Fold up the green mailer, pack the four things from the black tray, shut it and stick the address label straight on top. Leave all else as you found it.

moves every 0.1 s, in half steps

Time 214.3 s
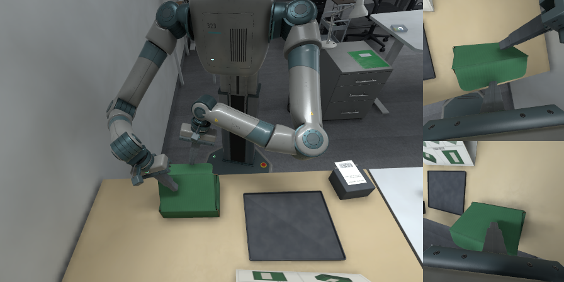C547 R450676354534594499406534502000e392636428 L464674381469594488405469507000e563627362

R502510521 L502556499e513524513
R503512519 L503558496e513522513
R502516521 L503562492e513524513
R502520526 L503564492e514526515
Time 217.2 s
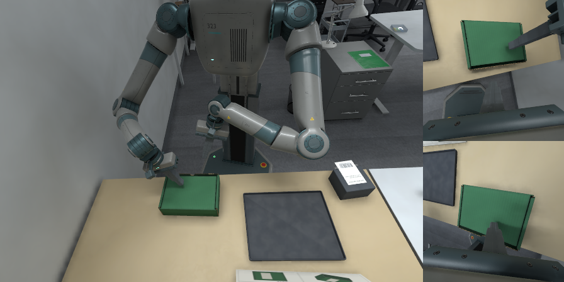C547 R451692370534594499406534502000e388646444 L475686398469594488405469507000e571639369

R501438502
hold
R503486501
hold
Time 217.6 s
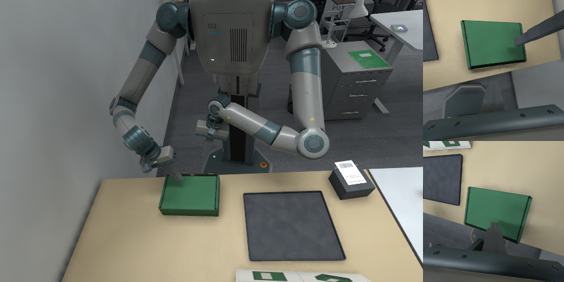C547 R451685370534594499406534502000e387643442 L475686398469594488405469507000e571639369

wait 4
R503498501
hold
hold
B497498502
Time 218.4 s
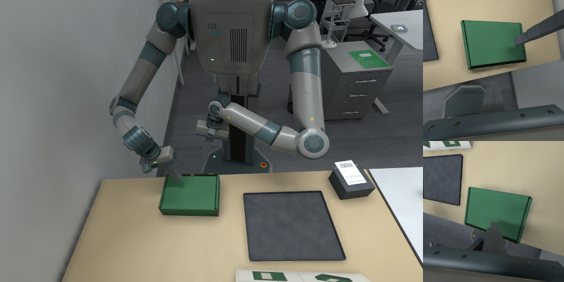C547 R451685370534594500406534502000e387643442 L475686398469594488405469507000e571639369

B489494507
B477487515
R502494508 B466480522
B457474528
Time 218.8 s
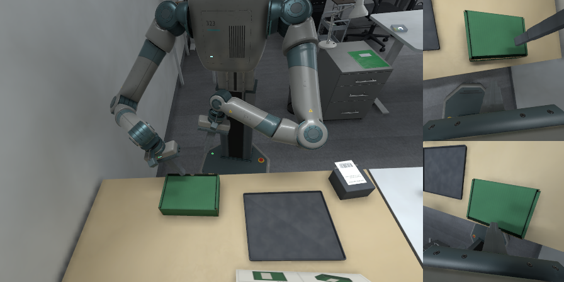C547 R454685379534594502406534497000e387643447 L477686408469594486405469502000e573639381

B451470531
B449469534
B449469534
B452470532
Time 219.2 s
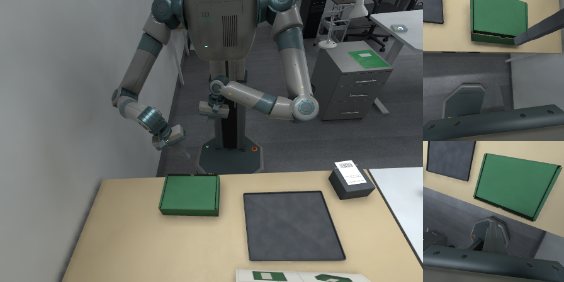C547 R458685399534594505407534488000e385643458 L478686430471594483405469492000e576639412

R502500499 B457474529
B465480523
B476486516
B488492508
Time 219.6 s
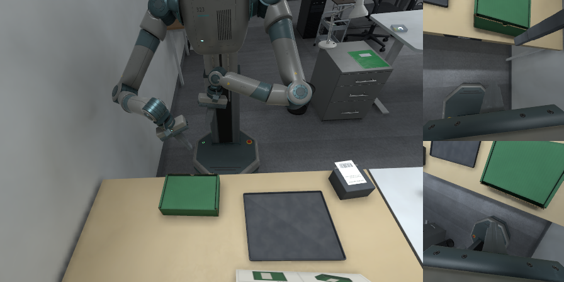C547 R459684411534594506408534482000e383643466 L477686443472594481406469486000e577639434

hold
hold
hold
hold
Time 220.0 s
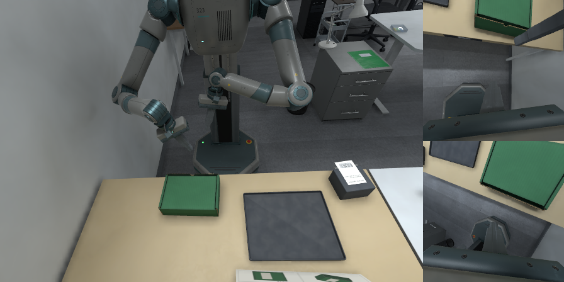C547 R460685410534594507408534482000e382643467 L478686442472594482406469486000e577639435

hold
hold
hold
hold
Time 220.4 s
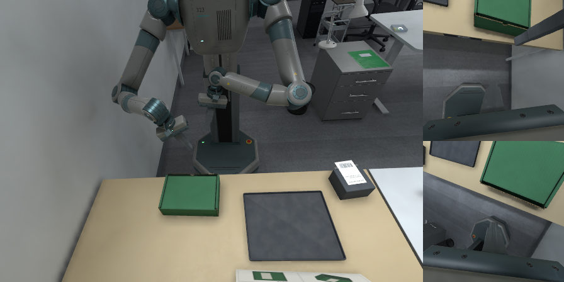C547 R459685411534594507408534482000e382643467 L477686443472594481406469486000e577639435

hold
hold
hold
R496496497 L526500489495506494536
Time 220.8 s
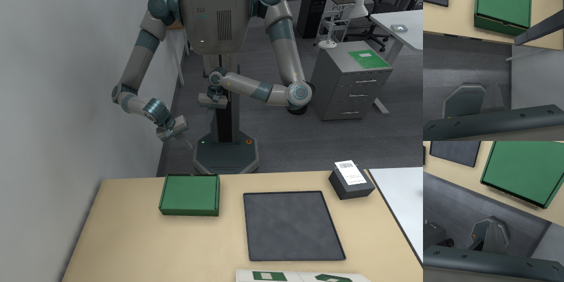C547 R459685410534594507408534482000e382643467 L478686443472594481406469486000e577639435

R491496491500502500500 L554502470491512487500
R482496482500504500500 L595504448486522476500
R477494476500506500500 L624504431479530468500e580430477
R470492468500506500500 L644506421477536463500e592418478
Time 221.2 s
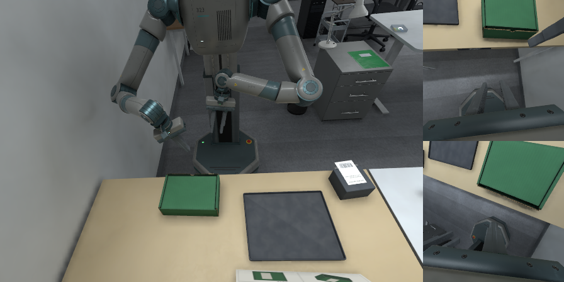C547 R456684407534594506407534484000e381642467 L492687434482595476402482501036e585633433

R464490464499508498500 L653504416475538459500e597416484
R459490458499508498500 L656504414475538459500e597418493
R455490455499510498500 L657504412474538457500e598422502
R453490452500510500500 L658502409474538457500e596426512
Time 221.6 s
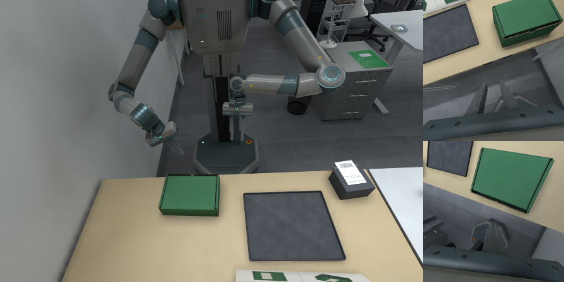C547 R450683400535594505407535488000e379640466 L517688420497593464403505523036e601620431

R453490452500510500500 L656502410474538457500e593432520
R453488452500510500500 L657502412474538457500e592434527
R453488452497508499500 L659500415472538458500e592440536
R453488452497508499500 L661500428472538458500e595444546
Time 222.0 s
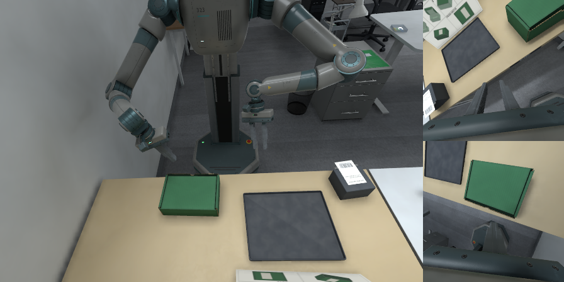C547 R442682392536593503407536493000e378637464 L542689405509586450414532540036e616609435

R452490455499510498500 L665500441472538458500e597450559
R452490455500510500500 L670502464474538457500e600458575
R452488453500510500500 L671502483475536459500e603464589
R453488452498510501500 L670504504476536461500e604468604
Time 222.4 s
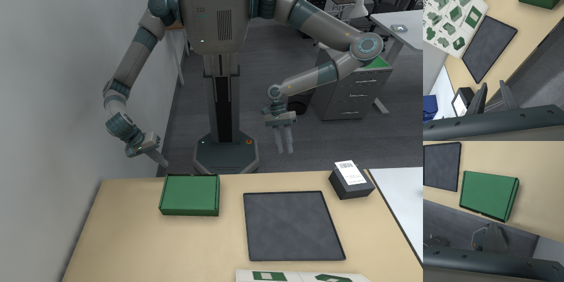C547 R434680384536593501407536498000e378634461 L569690399515575436434556550036e633601446

R453490452497510499500 L668504518475534463500
R453490452497510499500 L666504526475534463500e602482639
R452490455500510500500 L666504531475534463500
R457490459500508500500 L666504531476534461500
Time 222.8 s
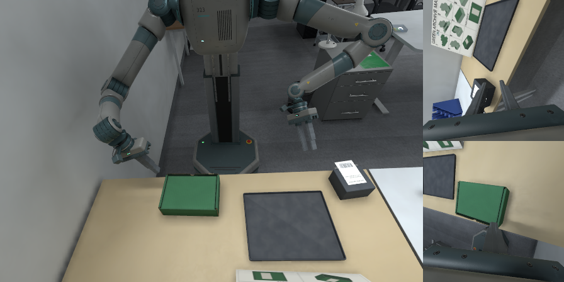C547 R427679376537593499407537503000e378631458 L596691402516562423457574551036e649598467

R460490462500508500500 L664504532476536461500e568470638
R467494470 L659510523476536461500e551474618
R471494474498506501500 L646518509476536461500
R479496481 L605530485479532468500
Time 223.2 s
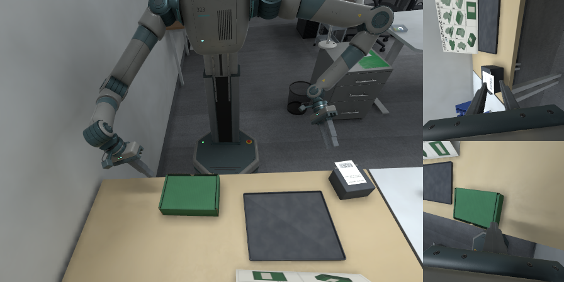C547 R422678371537593498407537506000e379627455 L621693404512548413484587546036e659593487

R485496488 L558540468485524474500
R489498492500502500500 L522532469490514485500
hold
R496498500 L501504493498502496500
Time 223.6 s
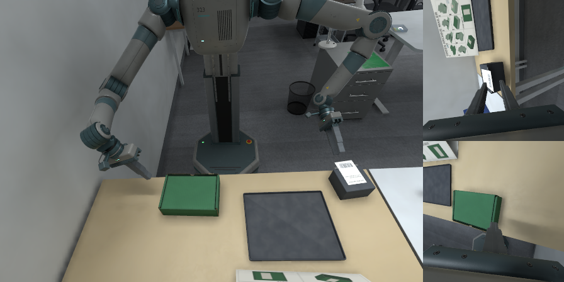C547 R421678369537593498407537507000e379627454 L626698400508542410496591542036e658597486

L498498501
hold
hold
hold
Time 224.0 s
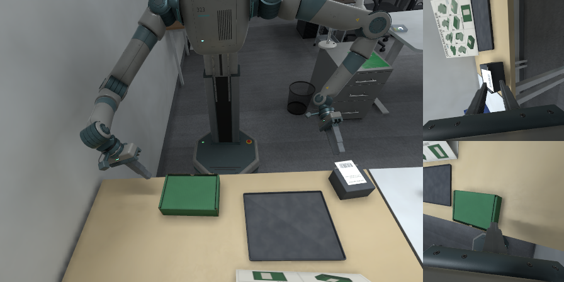C547 R421678370537593497407537507000e379626454 L626698400508542410496591542036e658597486

hold
R496500502 L496496500
hold
hold
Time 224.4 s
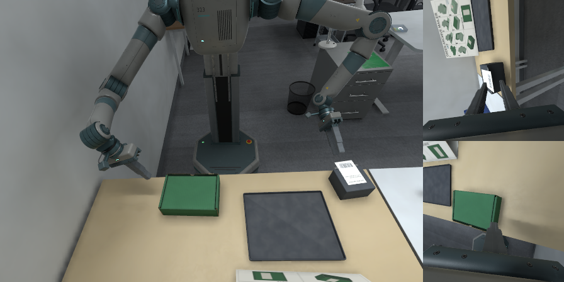C547 R420678370537593497407537507000e379626454 L626698400508542410496591542036e658597486

hold
R497498504
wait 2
L501504479
L503510456
L504510442
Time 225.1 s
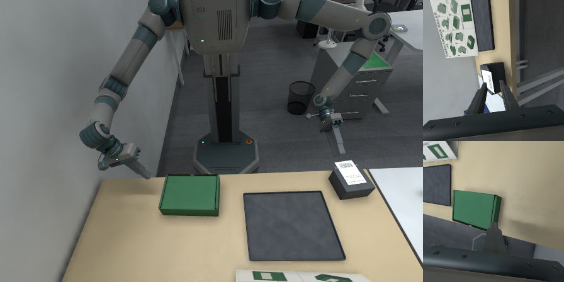C547 R420678370537593497407537507000e379627455 L626699397508542410496591542036e657598484

L504506442e484512463
L503502449e486508467
L503498456e487504471
L501498470
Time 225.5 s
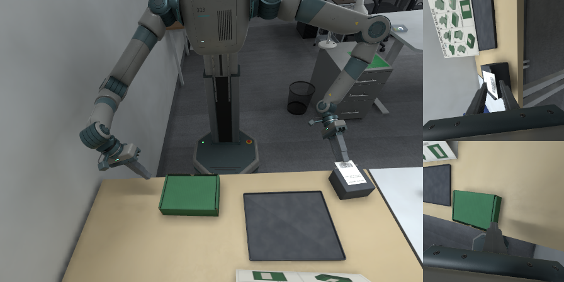C547 R420678370537593498407537507000e379627454 L627700388508542410496591542036e655599480

hold
hold
L500496500
hold
hold
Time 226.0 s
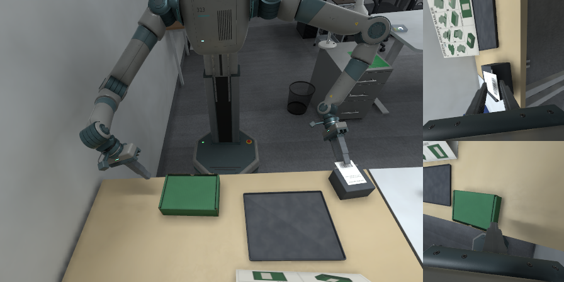C547 R420678370537593497407537507000e379627455 L627700386508542410496591542036e654599478

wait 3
L499496503
hold
hold
L499498503500500500464
hold
hold
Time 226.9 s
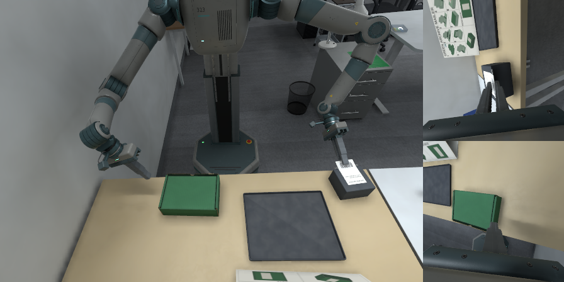C547 R420678370537593497407537507000e379627454 L627699386508542410496591542001e654599479

hold
hold
hold
hold
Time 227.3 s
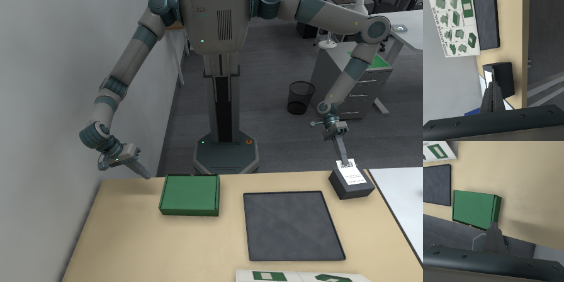C547 R420678370537593497407537507000e379627454 L627699385508541409496591541000e654599479

L497482508
L497458513
L497426521
L491404531
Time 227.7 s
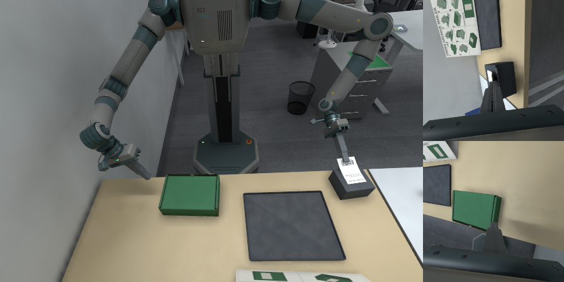C547 R420678369537593498407537507000e379627454 L627694387508542410496591542000e657596482

L471394531
L441402525500502500500
L406428509498504501500e500484491
L379460496
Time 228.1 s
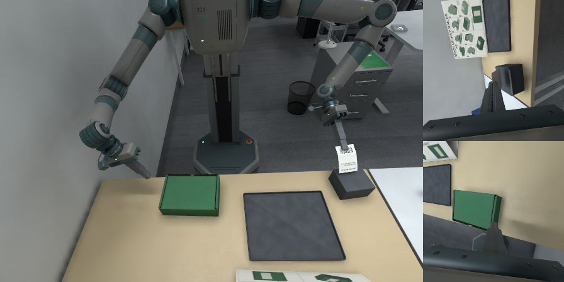C547 R420678370537593497407537507000e379627454 L620679391508543410496590543000e660589489

L361482487500504500500
L355492484500504500500
L353496485500504500500e445548396
L353496485500504500500e437550393
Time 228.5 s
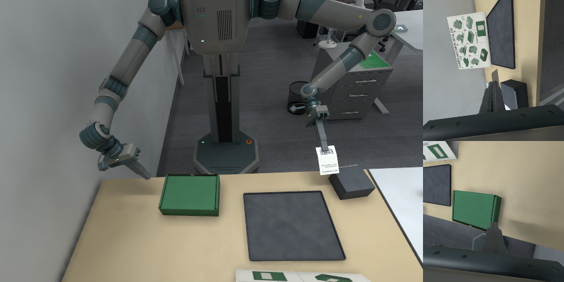C547 R420678369537593498407537507000e379627454 L598677388506543410497590543000e654595476

L353496485500504500500e429548390
L353496485499504498500e421550392
L353498485499506498500e413550394
L353498485e406550398
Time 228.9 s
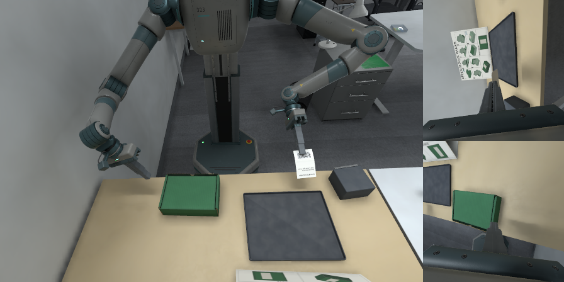C547 R420678370537593497407537507000e379627455 L574677385504543410498590543000e642603458

L353496485500504500500e399550403
L353496485500504500500e390548407
L353496485500504500500e387546414
L353496485500504500500e382542421
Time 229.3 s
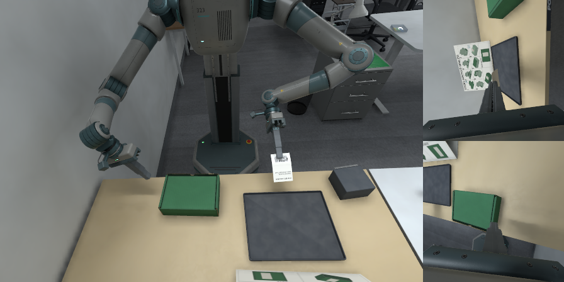C547 R420678370537593497407537507000e379627455 L551677382502543410500590543000e626610443

L355496484500504500500e378540427
L356498485500504500500e375536435
L355498484500504500500e374534441
L353496485e370530447
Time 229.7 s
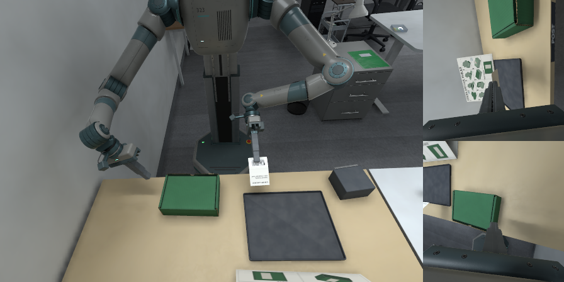C547 R420678370537593497407537507000e379627455 L527677379500543410501590543000e606617432

L353496485498504501500e372528455
L354496486500504500500e371524462
L356496485501506502500e372518468
L356496485e370516474
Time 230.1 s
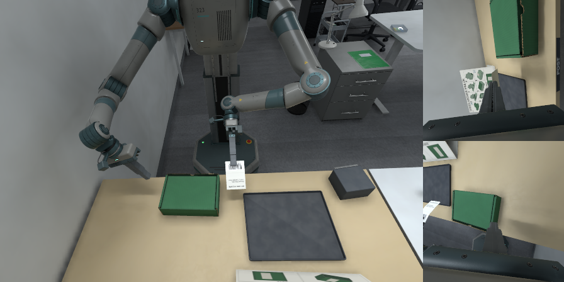C547 R420678370537593497407537507000e379627455 L504677376498542409501591542000e585621426

L356496485500506500500e371512480
L355496484e368512488
L356496485500504500500e369510494
L356496485501504502500e370508501
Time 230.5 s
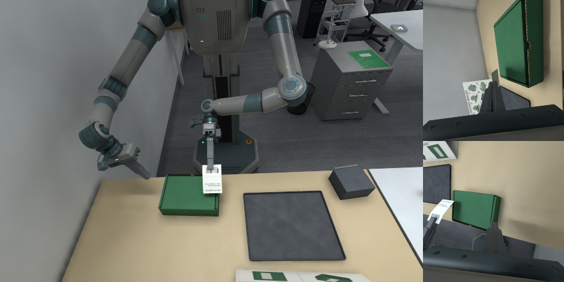C547 R420678370537593497407537507000e379627455 L480677373496542410503591542000e563623423

L356496485501506502500e370504505
L363502486e376504511
L395522492e402512518
L432540498
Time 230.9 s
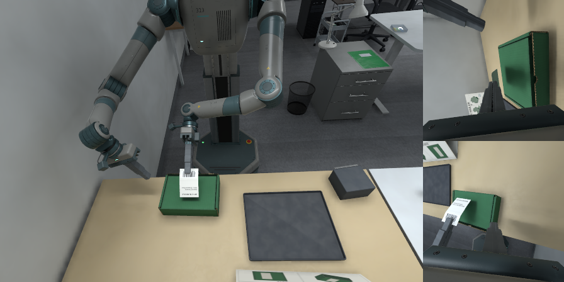C547 R420678370537593497407537507000e379627455 L458677370494543410503590543000e543624425

L468538503
L490524503498502501500
hold
hold
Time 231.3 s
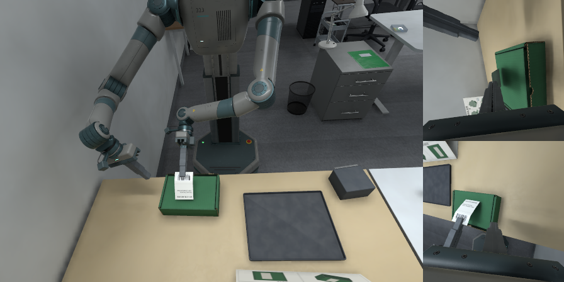C547 R420678370537593497407537507000e379627455 L454682370493542410503591542000e539627427

hold
hold
hold
hold
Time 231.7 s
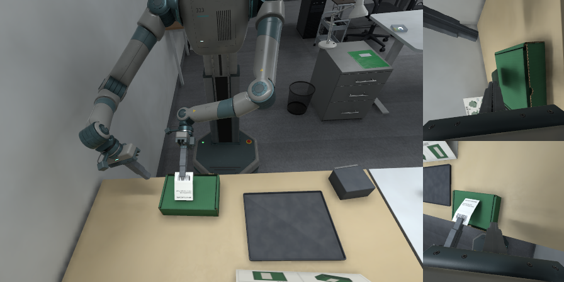C547 R420678370537593497407537507000e379627455 L454683370493542410503591542000e539627427

L505498502
hold
L505498502
hold
